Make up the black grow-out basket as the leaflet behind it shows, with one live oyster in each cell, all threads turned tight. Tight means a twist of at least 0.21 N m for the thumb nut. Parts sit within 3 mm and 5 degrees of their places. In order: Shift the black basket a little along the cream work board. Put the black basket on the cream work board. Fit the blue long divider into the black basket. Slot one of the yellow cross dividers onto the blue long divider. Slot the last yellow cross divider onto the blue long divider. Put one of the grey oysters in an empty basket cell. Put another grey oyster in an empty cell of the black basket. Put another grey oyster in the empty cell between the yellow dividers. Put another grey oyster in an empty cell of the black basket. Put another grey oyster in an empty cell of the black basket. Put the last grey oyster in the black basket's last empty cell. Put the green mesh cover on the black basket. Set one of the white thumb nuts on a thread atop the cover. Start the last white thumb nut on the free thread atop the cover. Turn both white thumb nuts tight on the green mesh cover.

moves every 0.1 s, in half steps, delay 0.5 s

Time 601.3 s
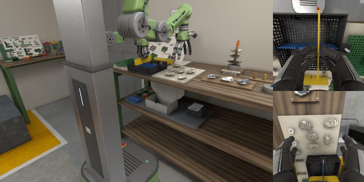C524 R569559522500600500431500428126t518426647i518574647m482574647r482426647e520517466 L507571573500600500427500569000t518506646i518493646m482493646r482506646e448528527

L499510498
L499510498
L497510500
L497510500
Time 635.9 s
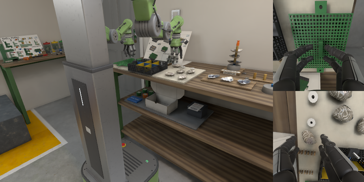C524 R567574562500600500441500419066t519431647i518513657m482508656r482433647e530518494 L479574623500600500430500572030t518523646i518477646m482477646r482523647e449526553

R491498521500568500500
R492498520500566500500
R493502517502558499500
R493504515503546500500
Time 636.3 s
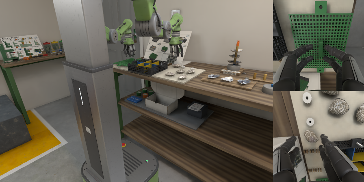C524 R567571565500600500423500436066t519431647i518513657m482508656r482433647e530517496 L479574623500600500430500572030t518523646i518477646m482477646r482523647e449526553

R496512508501528502500
R498516501500514500500
R499512498
R500504497
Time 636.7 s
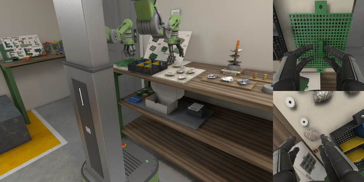C524 R565571569500600499403500474066t519431647i518513657m482508656r482433647e531517501 L479574623500600500430500572030t518523646i518477646m482477646r482523647e449526553

hold
hold
hold
R502512496501500504500t500497499
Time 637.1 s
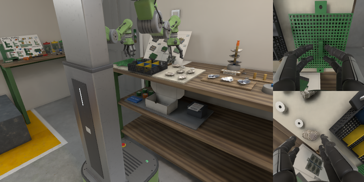C524 R564574572500600499400500498066t519431647i518514657m482508656r482433647e531518503 L479574623500600500430500572030t518523646i518477646m482477646r482523647e449526553

R504528495500498510500
R504544495500498510500
R504548495501500509500
R504546495t500499500
R503534498
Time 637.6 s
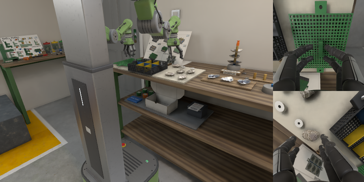C524 R564574572500600500400500498066t519431647i518514657m482508656r482433647e531518503 L479574623500600500430500572030t518523646i518477646m482477646r482523647e449526553

R506518498
R512506496
hold
hold
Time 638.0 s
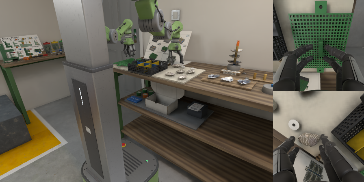C524 R565583572494600499400494497069t519429646i518514657m482508656r482433647e533519503 L479574623500600500430500572030t518523646i518477646m482477646r482523647e449526553

hold
hold
Rt500505502r500503501
hold
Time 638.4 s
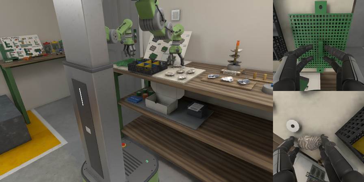C524 R567588572493600499400493497071t519428646i518514657m482508656r482433647e535519504 L479574623500600500430500572030t518523646i518477646m482477646r482523647e449526553

Rt500505502r500503501
Rt500505501r500503501
Rt500505501r500503501
Rt500505501r500503501
Rt500505501r500503501
Rt500505501r500503501
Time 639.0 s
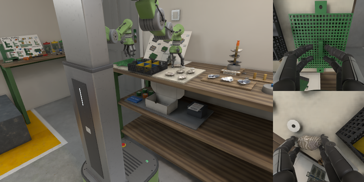C524 R567588572493600500400493497068t519430647i518514657m482508656r482434647e535519504 L479574623500600500430500572030t518523646i518477646m482477646r482523647e449526553

Rt500505501r500503501
Rt500506501r500503501
Rr500503501
Rr500503501
Rt499503501r500503501
Rt499503500r500503501
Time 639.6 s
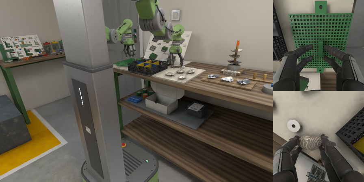C524 R567588572493600500400493497059t519440649i518515657m482509656r482440649e535519504 L479574623500600500430500572030t518523646i518477646m482477646r482523647e449526553

Rr500503501
Rt500503500r500503500
Rr500503500
Rt500503501r500503500
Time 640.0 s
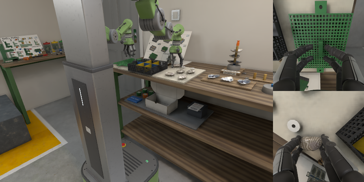C524 R567588572493600500400493497055t519444650i518515657m482509656r482443650e535519504 L479574623500600500430500572030t518523646i518477646m482477646r482523647e449526553

Rr500503500
Rt500503500
Ri500499500
hold
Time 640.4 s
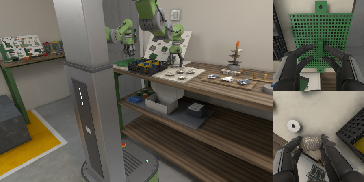C524 R567588572493600500400493497053t518446650i518515657m482509656r482446651e535519504 L479574623500600500430500572030t518523646i518477646m482477646r482523647e449526553

hold
R500496497
R500482497500498497500
R500464497
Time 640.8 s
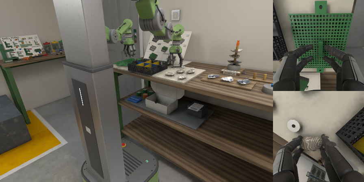C524 R567588572493600500400493497052t518448650i518516657m482510656r482447651e535519504 L479574623500600500430500572030t518523646i518477646m482477646r482523647e449526553

R498444497501500494500
R492430496500498493500
R462432495500490493500
R429444494500480493500
R403470491499472496500
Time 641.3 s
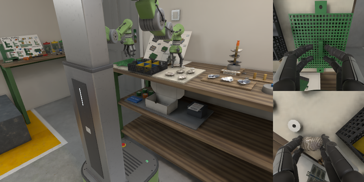C524 R567586572494600500400494497052t518448650i518516657m482510656r482448651e534519504 L479574623500600500430500572030t518523646i518477646m482477646r482523647e449526553

R390488490499468498500
R384498489498466501500
R385500491498466501500
R385500491498466501500
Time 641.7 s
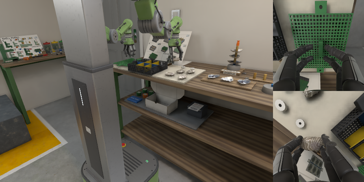C524 R564573571498600500400498494052t518448650i518516657m482510656r482448651e531518502 L479574623500600500430500572030t518523646i518477646m482477646r482523647e449526553

R384500489500466503500
R386498488500468503500
R387498490500468500500
R390498490500468500500
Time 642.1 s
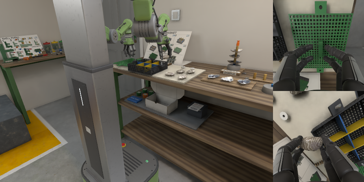C524 R542570570501600500404501472052t518448650i518516657m482510656r482448651e519522497 L479574623500600500430500572030t518523646i518477646m482477646r482523647e449526553

R395500491500470503500
R411498492500474503500
R428500492501478502500
R452506495501486502500
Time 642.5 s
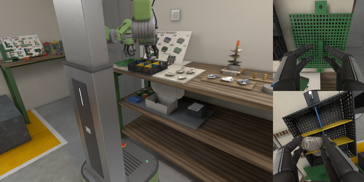C524 R518570568500600500414500449052t518448650i518516657m482510656r482448651e509524493 L479574623500600500430500572030t518523646i518477646m482477646r482523647e449526553

R475512496500492500500
R490506497
R498500497
hold
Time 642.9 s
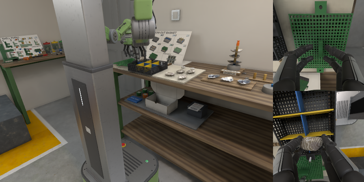C524 R496570567500600500427500432052t518448650i518516657m482510656r482448651e501525492 L479574623500600500430500572030t518523646i518477646m482477646r482523647e449526553

hold
R499506496501496502500
R500516493501490502500
R500532493500492500500
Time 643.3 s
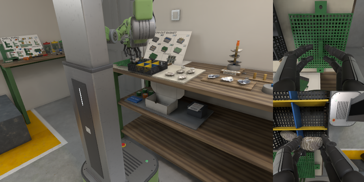C524 R489572566501600500432500426052t518448650i518516657m482510656r482448651e498525492 L479574623500600500430500572030t518523646i518477646m482477646r482523647e449526553

R499544496
R500548497
R500546497
R500534497
R499522496
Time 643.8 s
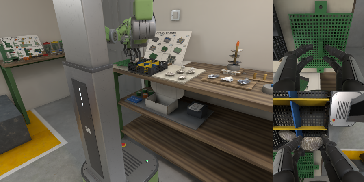C524 R489573566500600500435500424052t518448650i518516657m482510656r482448651e498527491 L479574623500600500430500572030t518523646i518477646m482477646r482523647e449526553

R499512496i500499500
hold
hold
Rt500495499i500501500m500501500r500498500
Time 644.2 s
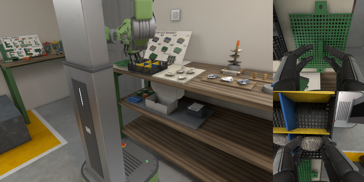C524 R489583566500600500436500423052t518448650i518516657m482510656r482448651e498531490 L479574623500600500430500572030t518523646i518477646m482477646r482523647e449526553

Rt500496499i500501500r500497499
Rt500496499i500501500
Rt500496499i500501500m500502500
Rt500496499r500501500
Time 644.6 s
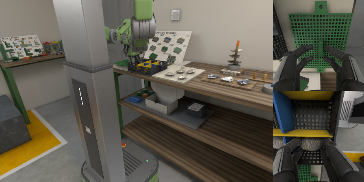C524 R489587566500600500436500423051t518448650i518516657m482510656r482448651e498532490 L479574623500600500430500572030t518523646i518477646m482477646r482523647e449526553

Rt500496499r500502501
Rt500496499
hold
Rt500498500
